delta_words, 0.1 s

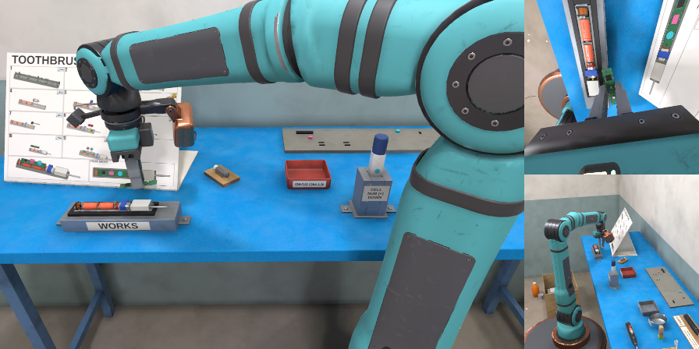R -248 381 599, 1 100 1, -20 -1 98, 15. Camera 460, 0 53 85, 100 0 0

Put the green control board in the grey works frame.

R left 51 near 25 tipnear 1 cw 8 close 15
